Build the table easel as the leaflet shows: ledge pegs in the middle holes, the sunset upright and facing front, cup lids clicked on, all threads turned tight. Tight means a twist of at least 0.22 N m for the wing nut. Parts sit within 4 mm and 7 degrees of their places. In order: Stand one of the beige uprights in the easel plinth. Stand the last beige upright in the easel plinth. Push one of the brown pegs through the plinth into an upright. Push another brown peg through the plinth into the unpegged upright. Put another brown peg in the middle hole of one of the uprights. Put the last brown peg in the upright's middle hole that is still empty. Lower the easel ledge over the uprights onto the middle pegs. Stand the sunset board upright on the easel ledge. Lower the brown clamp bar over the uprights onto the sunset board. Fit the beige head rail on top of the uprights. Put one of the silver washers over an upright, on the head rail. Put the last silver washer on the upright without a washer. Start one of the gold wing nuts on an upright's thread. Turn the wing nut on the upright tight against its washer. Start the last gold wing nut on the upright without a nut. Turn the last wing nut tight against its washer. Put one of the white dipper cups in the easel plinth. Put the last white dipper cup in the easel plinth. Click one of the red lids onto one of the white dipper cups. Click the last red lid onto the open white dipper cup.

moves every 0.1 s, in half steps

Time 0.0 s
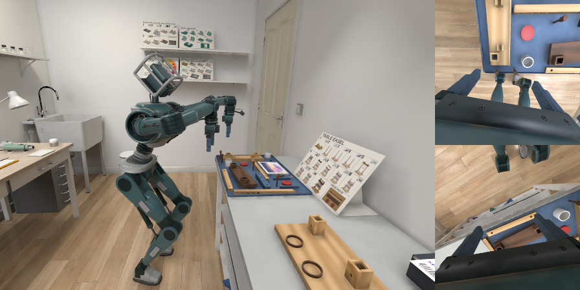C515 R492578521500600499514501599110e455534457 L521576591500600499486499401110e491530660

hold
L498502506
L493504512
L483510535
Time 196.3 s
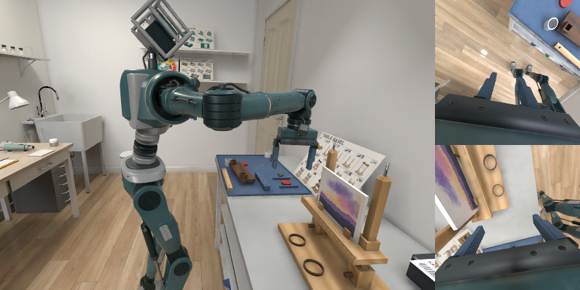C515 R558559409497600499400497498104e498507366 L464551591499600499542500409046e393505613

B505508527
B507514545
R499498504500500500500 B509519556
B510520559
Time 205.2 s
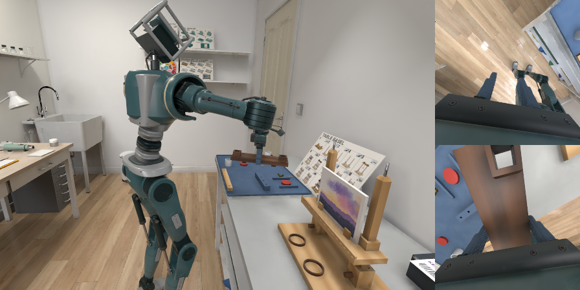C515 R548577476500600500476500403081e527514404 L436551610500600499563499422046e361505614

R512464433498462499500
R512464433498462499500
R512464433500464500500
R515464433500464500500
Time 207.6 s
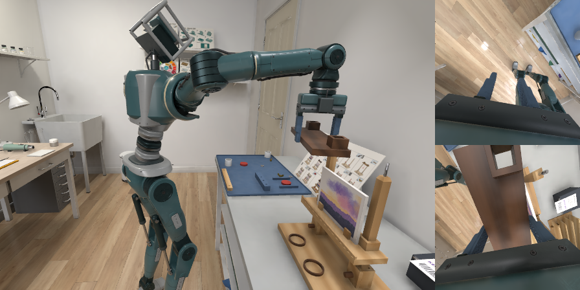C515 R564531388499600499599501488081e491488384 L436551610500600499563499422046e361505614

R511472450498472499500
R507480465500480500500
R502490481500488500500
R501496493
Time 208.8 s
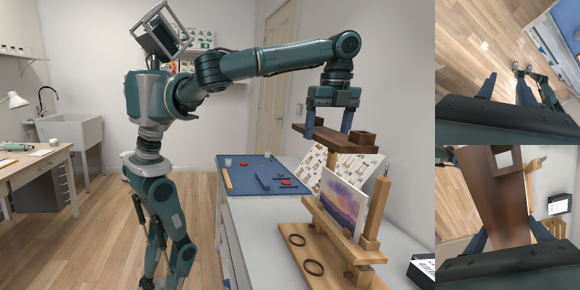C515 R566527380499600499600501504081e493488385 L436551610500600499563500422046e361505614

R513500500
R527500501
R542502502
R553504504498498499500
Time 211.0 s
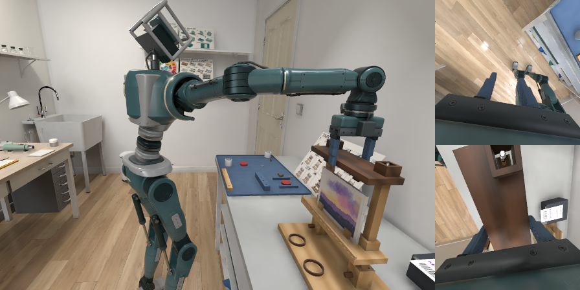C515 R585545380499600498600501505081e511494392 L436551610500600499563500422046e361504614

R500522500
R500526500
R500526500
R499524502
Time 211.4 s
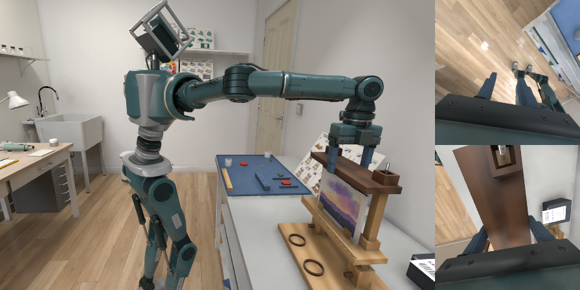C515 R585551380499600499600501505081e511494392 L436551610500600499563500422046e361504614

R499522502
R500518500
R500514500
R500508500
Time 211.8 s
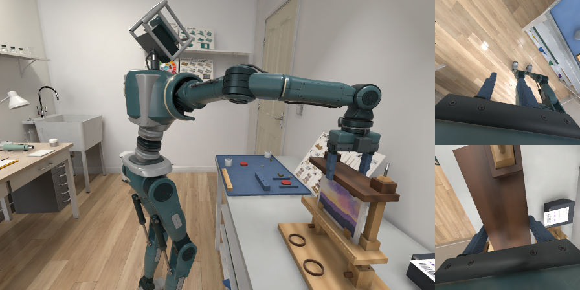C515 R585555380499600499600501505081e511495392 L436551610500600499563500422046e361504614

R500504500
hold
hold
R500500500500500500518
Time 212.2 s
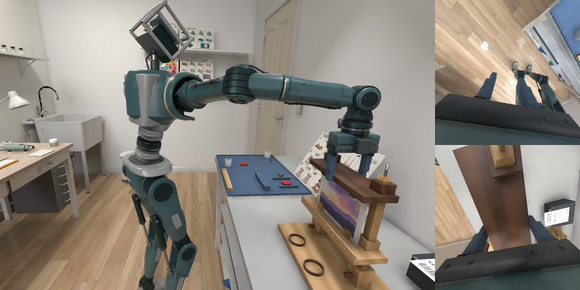C515 R585556380499600499600501505081e511495392 L436551610500600499563499422046e361504614

hold
R500494500
R500486500
R500470500
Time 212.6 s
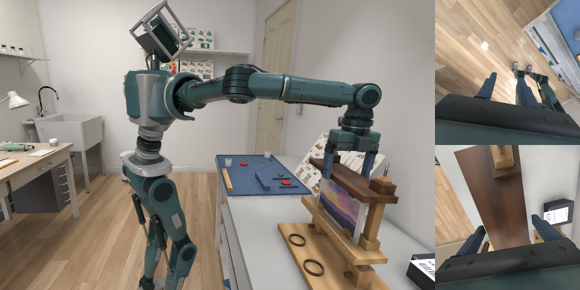C515 R585553380499600499600501505099e511495392 L436551610500600499563500422046e361504614

R497456500
R490450500
R478454498
R460468499
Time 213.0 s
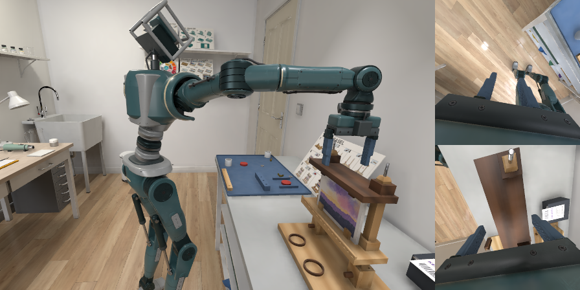C515 R581543380499600498600501505099e508491391 L436551610500600499563500422046e361504614

R446482498
R437490496e435472479
R436492498e434478481
R440494499
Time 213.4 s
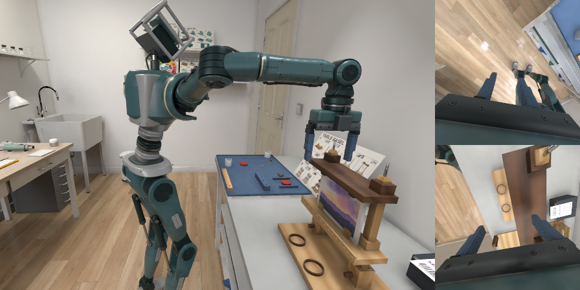C515 R568541380500600498600500505099e495485387 L436551610500600499563500422046e361505614

R447494499
R463496499
R480498500
R493500499
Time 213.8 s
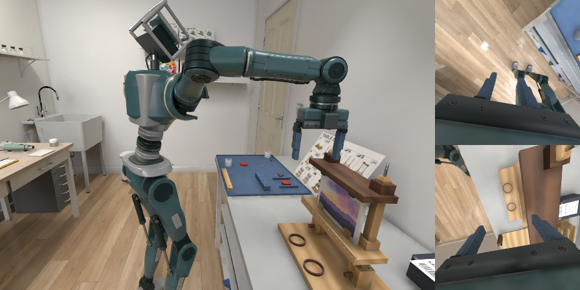C515 R561541379500600499600500505099e486482385 L436551610500600499563499422046e361505614

hold
hold
R497504508500500500460
R494510518500500500460
R485518539500500500460
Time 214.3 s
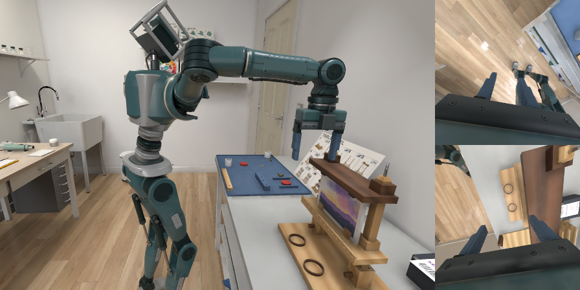C515 R560542381499600499600501505086e486482385 L436551610500600499563500422046e361505614

R477528561500498500462
R470536576
R467542586
R467544591e491502498
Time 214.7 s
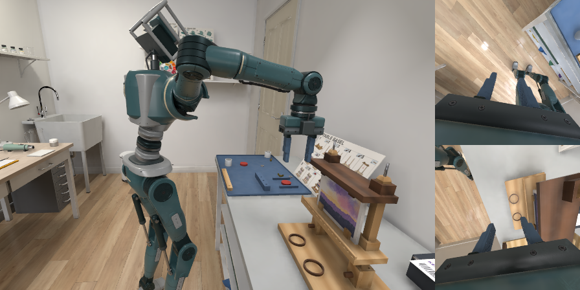C515 R554549397500600498600500506050e482480385 L436551610500600499563500422046e361505614

R467542591502500501500
R469542590
R471544592
R472546593
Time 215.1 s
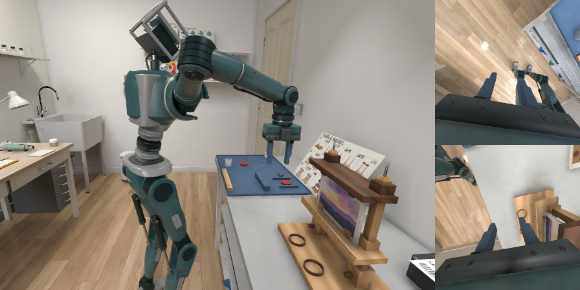C515 R548557414499600499600501506048e484481385 L436551610500600499563500422046e361505614

R475544593
R475544593e549522506
R475544593e556532506
R474544591502498501500
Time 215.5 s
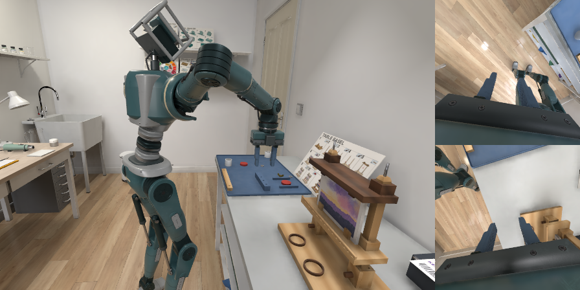C515 R542567434500600499600500506048e495485387 L436551610500600499563500422046e361505614

R474544591
R474544594
R472544593
R471544592
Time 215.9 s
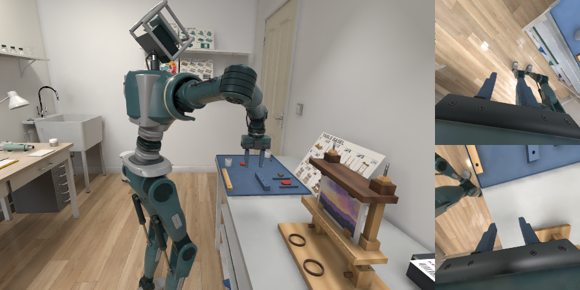C515 R536578457499600499600501507048e511496392 L436551610500600499563500422046e361505614

R471544592
R469542590500498500500
R468542589
R467544591
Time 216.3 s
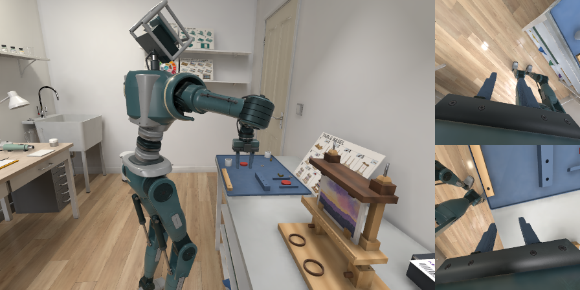C515 R529587477499600499600501508048e526516404 L436551610500600499563500422046e361505614

R467544591e546590584
R467544591e537580588
R467542591
R467542591
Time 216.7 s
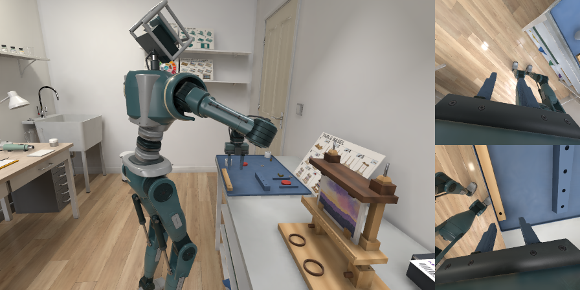C515 R522597497500600499600500508048e535535424 L436551610500600499563500422046e361505614

R468542589
R470540580501498498500
R474532569
R482522545
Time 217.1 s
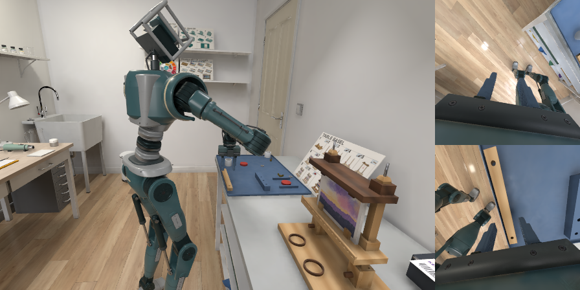C515 R516605513500600499600500509048e535547442 L436551610500600499563500422046e361505614

R490512525
hold
hold
R500500500
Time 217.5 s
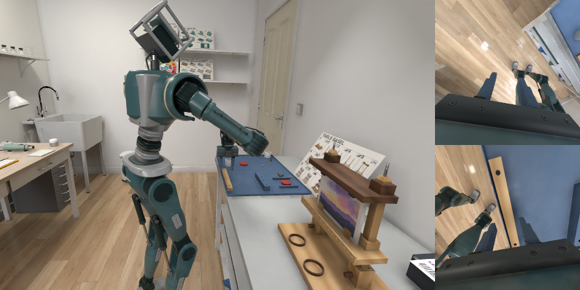C515 R515607518501600500600499509048e535549446 L436551610500600499563500422046e361505614

hold
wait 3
R500504500
R500512500
R503524500
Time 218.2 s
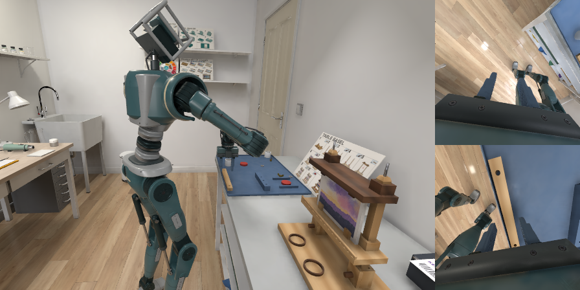C515 R515608518501600500600499509048e535549446 L436551610500600499563499422046e361505614

R503534500
R502538501
R502536501
R501530498
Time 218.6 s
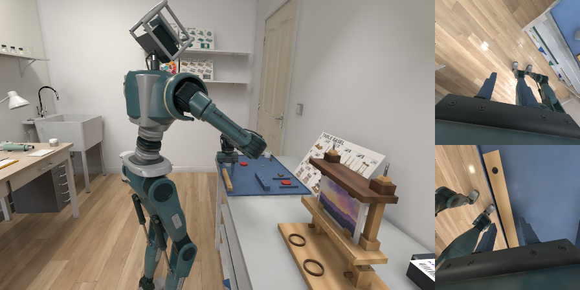C515 R515615518500600500600500509048e533552446 L436551610500600499563500422046e361505614

R501522498
R500512500
R499506502
hold
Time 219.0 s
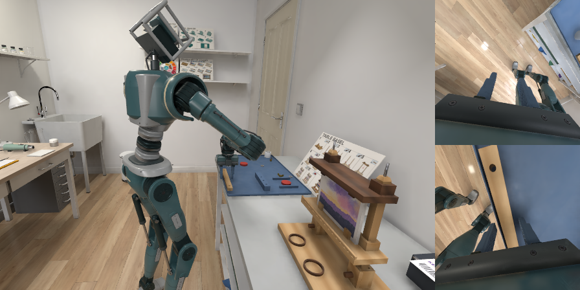C515 R515619518501600500600500509048e532553446 L436551610500600499563500422046e361505614

hold
R500500500500500500460
R500500500500500500460
R500500500500500500460
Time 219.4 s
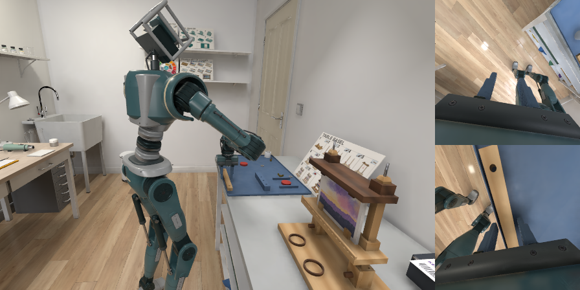C515 R515619518500600500600500509038e532553446 L436551610500600499563499422046e361505614

R503500500500500500462
R503500500
hold
hold
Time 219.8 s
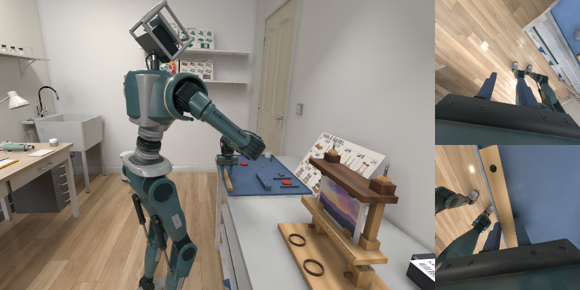C515 R515619518500600500600500509028e532553446 L436551610500600499563499422046e361505614

hold
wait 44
R503500500500500500520
hold
hold
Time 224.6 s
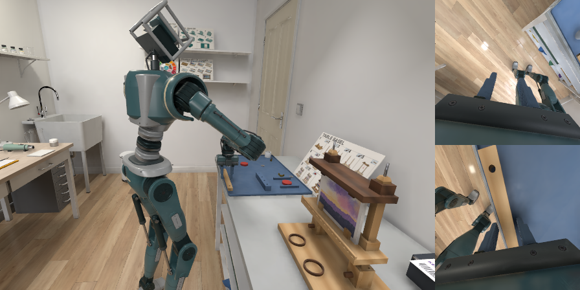C515 R515619518500600500600500509044e532553446 L436551610500600499563500422046e361505614

hold
hold
R500494500
R500486500
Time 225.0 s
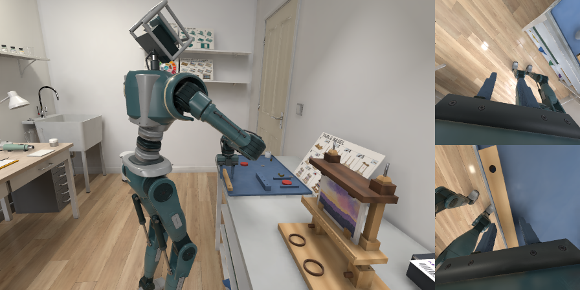C515 R515618518500600500600500509048e532553446 L436551610500600499563500422046e361505614

R500472500
R500460500
R500456500
R500458500
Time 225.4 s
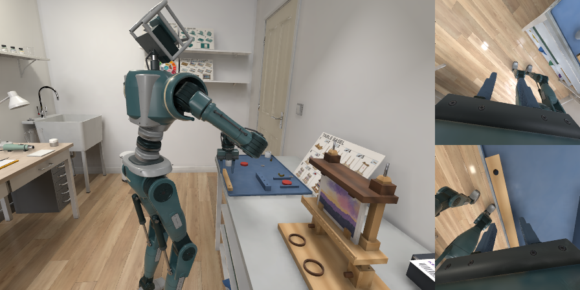C515 R515611518500600500600500509048e534550445 L436551610500600499563499422046e361505614

R500470500
R500484500
R500494500
hold
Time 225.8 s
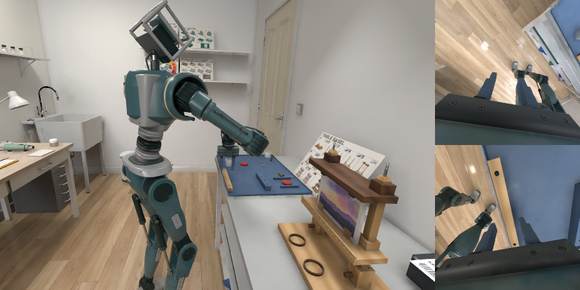C515 R515607518500600500600500509048e535549445 L436551610500600499563500422046e361505614

hold
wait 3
R500500500500500497500
hold
hold
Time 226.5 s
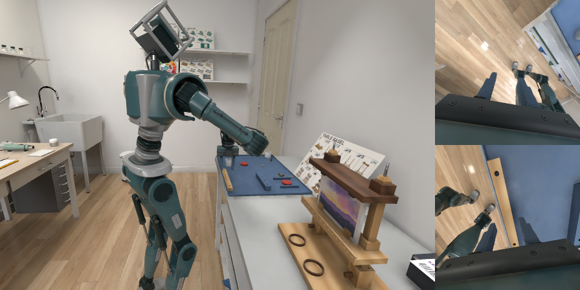C515 R515607518501600500600499509048e535549446 L436551610500600499563499422046e361505614

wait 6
R500506500
R500512500
R498524499
R498536499
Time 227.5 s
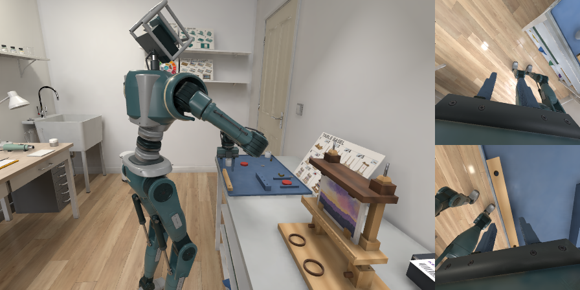C515 R515609518501600500600499509048e534550446 L436551610500600499563499422046e361505614

R501540498
R503538500
R500530500
R500522500
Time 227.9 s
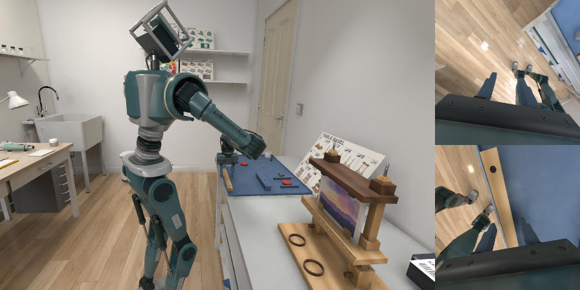C515 R515617518501600499600499509048e533552446 L436551610500600499563500422046e361505614

R500512500
R500506500
hold
hold
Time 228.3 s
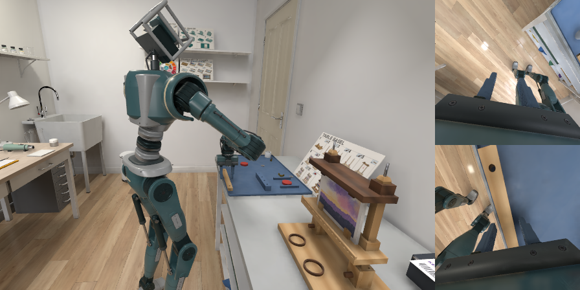C515 R515619518501600500600499509048e532553446 L436551610500600499563500422046e361505614

R500500500500500500460
R500500500500500500460
R500500500500500500460
R500500500500500500466
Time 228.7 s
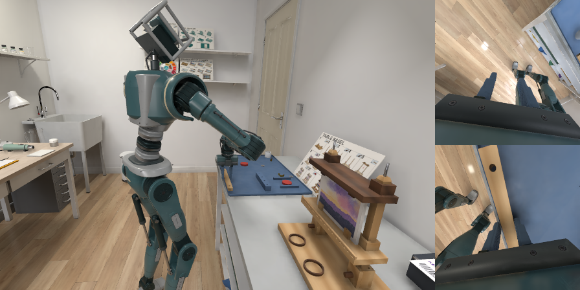C515 R515619518501600500600499509029e532553446 L436551610500600499563499422046e361505614

hold
hold
hold
hold
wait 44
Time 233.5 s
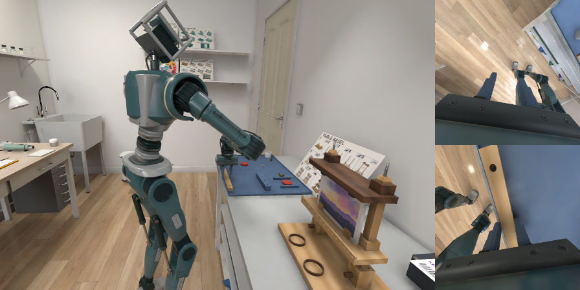C515 R515619518501600500600499509028e532553446 L436551610500600499563499422046e361505614

R503502500500500500520
R503500500
R500496500
R497488500
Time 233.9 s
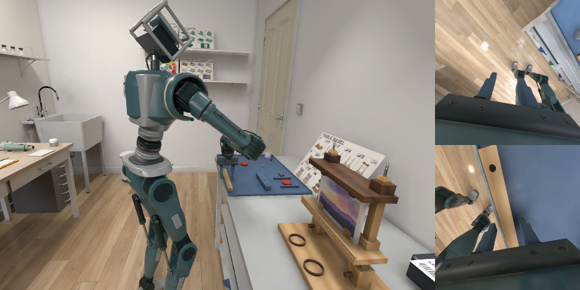C515 R515618518501600500600499509048e532553446 L436551610500600499563500422046e361505614

R500474500
R500460500
R500456500
R500458500
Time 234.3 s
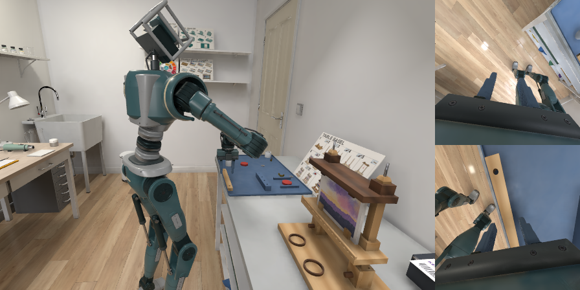C515 R515610517501600500600499509048e534550445 L436551610500600499563499422046e361505614

R500468500
R500482500
R500494500
hold
hold
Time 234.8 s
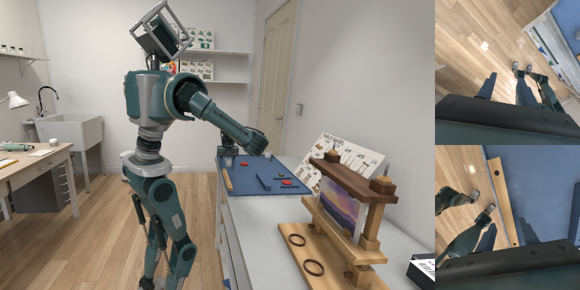C515 R515607517501600500600499509048e535549445 L436551610500600499563500422046e361505614

hold
R499500502500498500500
R499498502
hold
R500500500501500498500
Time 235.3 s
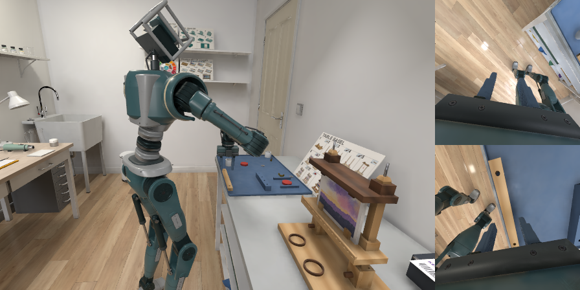C515 R515606518501600499600499510048e535549446 L436551610500600499563499422046e361505614

hold
R500500500
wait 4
R500506500
R500512500
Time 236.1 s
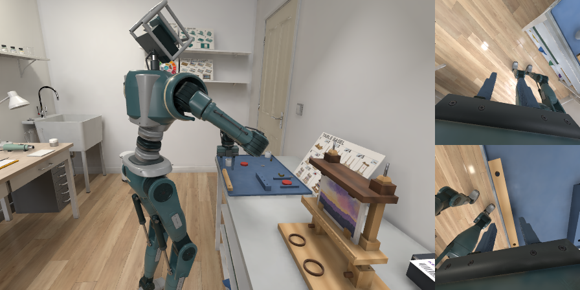C515 R515606518501600500600499510048e535549446 L436551610500600499563500422046e361505614

R501524498
R501536498
R501540498
R500538500
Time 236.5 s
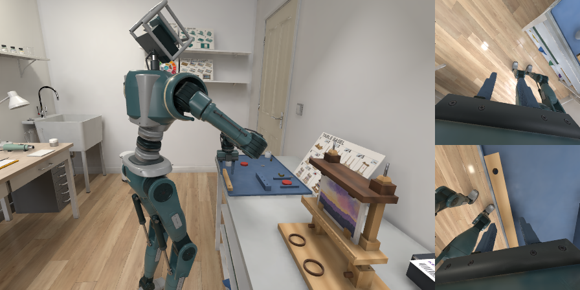C515 R515614518501600500600499510048e533551445 L436551610500600499563500422046e361505614

R500530500
R500522500
R500512500
R500506500
